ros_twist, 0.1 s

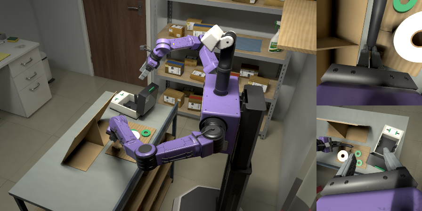R 491 -230 361, 56 11 -82, 18 -98 -1, 75. L 600 47 82, 30 -33 -89, -92 13 -36, 10. Base. Camera 138 1151 1222, 15 -78 -61, -98 -18 0

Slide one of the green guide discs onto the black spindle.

right_twist: {linear: {x: 0.012, y: 0.161, z: -0.125}, angular: {x: 0.00, y: 0.00, z: 0.27}}
right_gripper: {position: 0.075}
left_twist: {linear: {x: -0.021, y: -0.065, z: 0.071}, angular: {x: -0.65, y: 0.25, z: -0.15}}
left_gripper: {position: 0.000}
cmd_vel: {linear: {x: 0.000, y: 0.000}, angular: {z: 0.00}}
